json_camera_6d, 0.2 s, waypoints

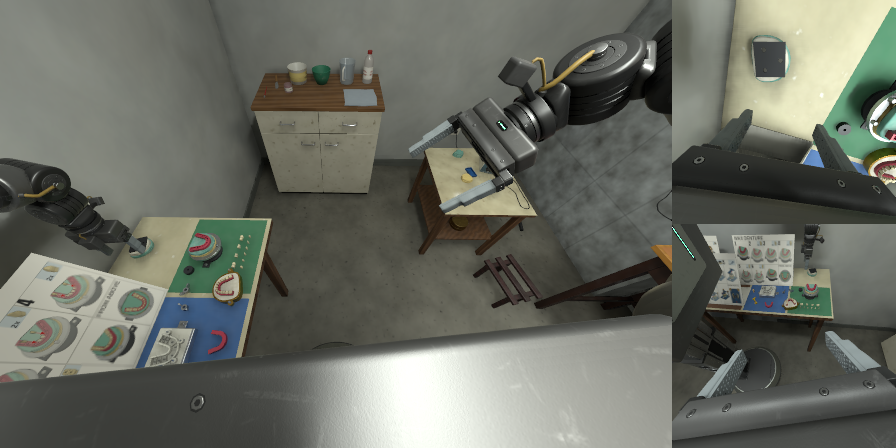R 159 -80 372, -77 46 45, -26 -86 44, 110. L -647 80 685, -3 60 80, 100 -5 7, 84. Base. Camera 723, 0 -56 -83
{"right": {"position": [0.159, -0.080, 0.372], "rotation": [-0.585, -0.223, -0.780, -0.256, -0.861, 0.439], "gripper": 0.110}, "left": {"position": [-0.647, 0.080, 0.685], "rotation": [-0.088, -0.801, 0.593, 0.996, -0.055, 0.074], "gripper": 0.084}, "base": [0.000, 0.000, 0.000]}

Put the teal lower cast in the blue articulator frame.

{"right": {"position": [0.159, -0.080, 0.372], "rotation": [-0.585, -0.223, -0.780, -0.256, -0.861, 0.439], "gripper": 0.110}, "left": {"position": [-0.666, 0.069, 0.703], "rotation": [-0.175, -0.860, 0.479, 0.983, -0.131, 0.125], "gripper": 0.084}, "base": [0.000, 0.000, 0.000]}
